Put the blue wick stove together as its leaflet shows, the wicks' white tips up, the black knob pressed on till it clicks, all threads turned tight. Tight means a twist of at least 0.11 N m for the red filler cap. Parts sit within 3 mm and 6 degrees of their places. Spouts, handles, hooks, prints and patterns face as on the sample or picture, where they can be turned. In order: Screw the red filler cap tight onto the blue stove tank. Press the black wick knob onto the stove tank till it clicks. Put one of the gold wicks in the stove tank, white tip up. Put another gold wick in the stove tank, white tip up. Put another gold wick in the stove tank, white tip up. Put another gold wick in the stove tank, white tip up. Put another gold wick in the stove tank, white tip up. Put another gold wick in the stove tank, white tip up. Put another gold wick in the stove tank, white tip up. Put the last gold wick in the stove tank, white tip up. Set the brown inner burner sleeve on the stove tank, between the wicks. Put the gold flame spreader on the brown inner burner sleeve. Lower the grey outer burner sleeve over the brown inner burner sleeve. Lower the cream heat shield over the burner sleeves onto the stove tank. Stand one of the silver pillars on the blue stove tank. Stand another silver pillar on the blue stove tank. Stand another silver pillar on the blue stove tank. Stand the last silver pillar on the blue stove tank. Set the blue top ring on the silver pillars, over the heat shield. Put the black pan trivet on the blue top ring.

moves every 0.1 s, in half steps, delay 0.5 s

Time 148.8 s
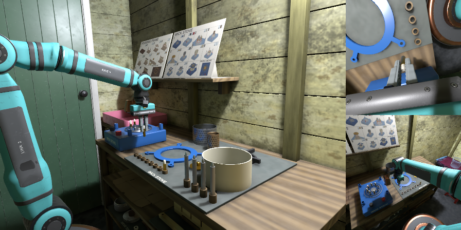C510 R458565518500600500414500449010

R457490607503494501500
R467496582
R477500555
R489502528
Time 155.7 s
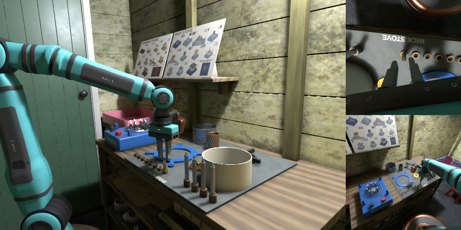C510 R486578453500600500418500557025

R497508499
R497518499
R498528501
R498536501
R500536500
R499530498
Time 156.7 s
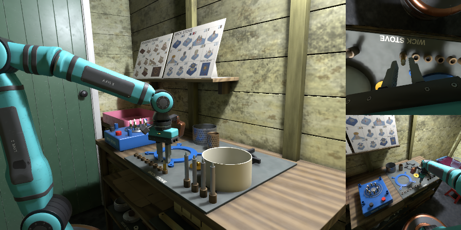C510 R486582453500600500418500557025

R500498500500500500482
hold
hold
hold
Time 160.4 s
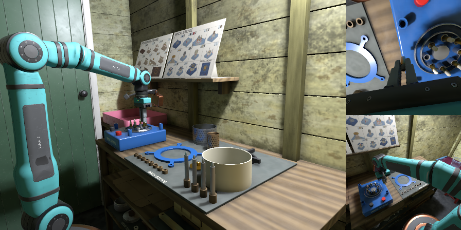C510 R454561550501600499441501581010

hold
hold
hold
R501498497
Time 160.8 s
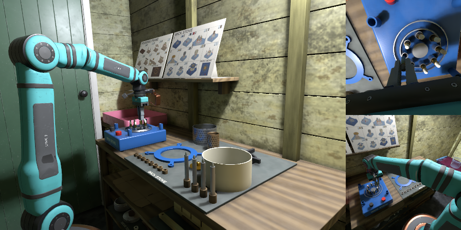C510 R450562561500600500443500582010

hold
R502498496
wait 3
R499502498
R499508498
R498520497
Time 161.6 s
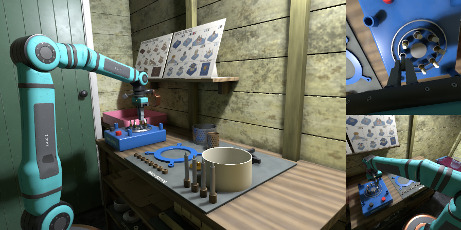C510 R450562561500600500443500582010

R498530497
R498538497
R499540498
R499532498
R499524498
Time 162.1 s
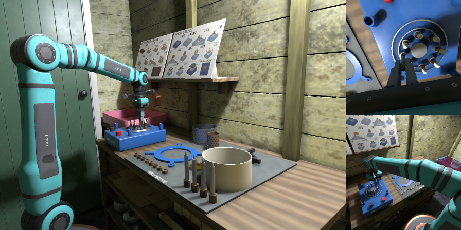C510 R450563561500600500443500582010

R499514498
hold
hold
R501504497
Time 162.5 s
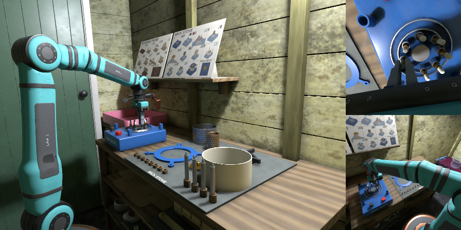C510 R450569561500600500443500582010

R501500497500500500511
hold
hold
R499496498
R499492498
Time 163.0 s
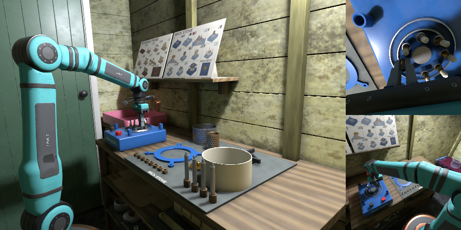C510 R450571561500600500443500582010

R499480498
R501466497
R502442496
R508426490
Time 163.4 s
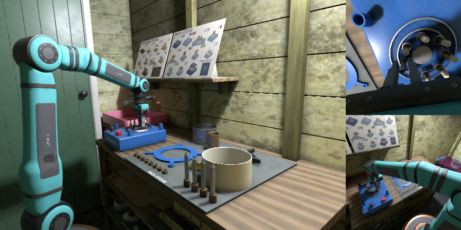C510 R450571561500600500443500582021

R531424477
R556438462502498499540
R586462444504490495540
R605484433507478489540
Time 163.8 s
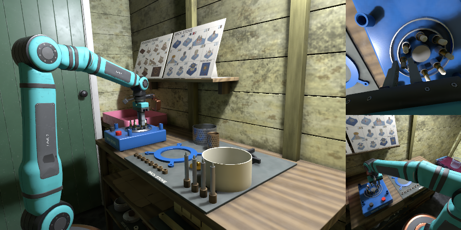C510 R450568561500600500443500582021

R615498427511470484527
R616508424515464482500
R616514424518462483500
R615516423519460482500
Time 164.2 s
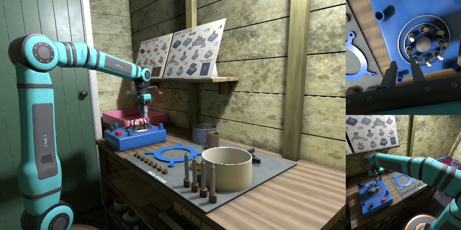C510 R458556556501600501441499581051

R615518423520460483500
R613518424522460482500
R611518425523460484500
R612518426522460487500
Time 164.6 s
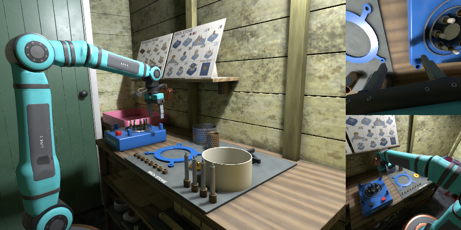C510 R475556545508599509429499570078

R612518426523460488500
R613518428523460488500
R612518431524462490500
R612516434524462493500
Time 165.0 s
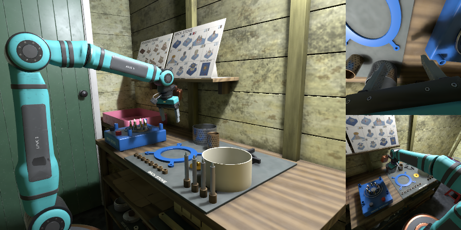C510 R497560531513596526413499548078

R615516443520468495500
R616514457516474495500
R605512482510484497500
R588508508
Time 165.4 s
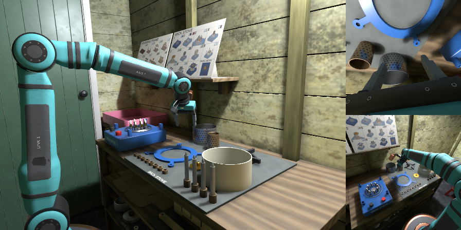C510 R517563519511590542404500526078

R560506527
R533506532
R512504523
hold
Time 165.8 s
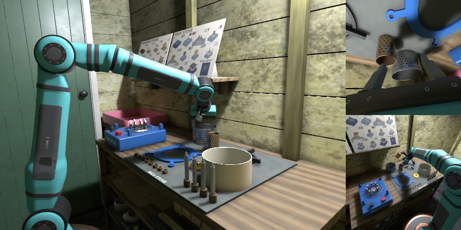C510 R534566511506585552401500511078

hold
hold
hold
hold
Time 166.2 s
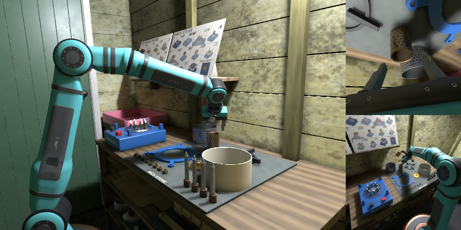C510 R544568514505585553400500509078

R497496502
hold
hold
R497498502
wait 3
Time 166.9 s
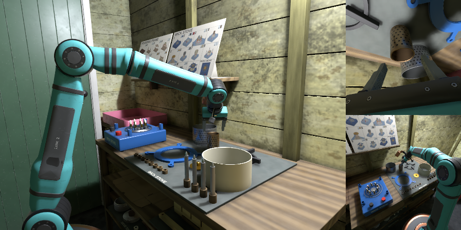C510 R545568515505585553400500509078

R497500499
R497506499
R497518499
R498528501
R498534501
R498534501
R497528499
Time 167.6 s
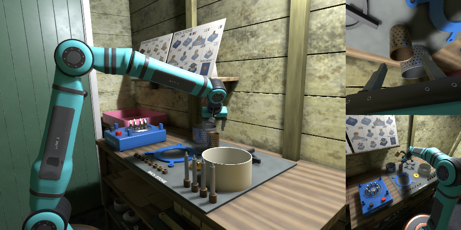C510 R544568515505585553400500509078

R497520499
R497510499
hold
hold
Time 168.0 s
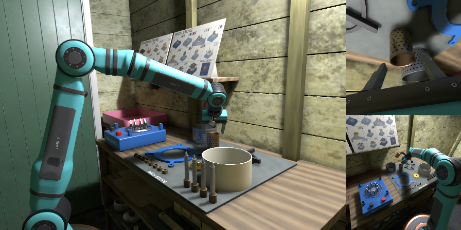C510 R544573515505585553400500509078

R498498501500500500474
hold
hold
hold
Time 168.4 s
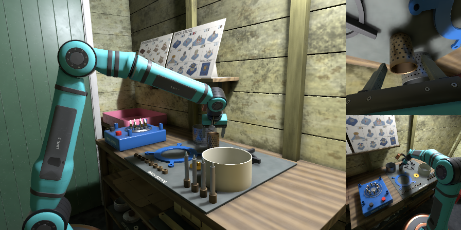C510 R544577515505585553400500509078

hold
R497498499500500500495
hold
hold
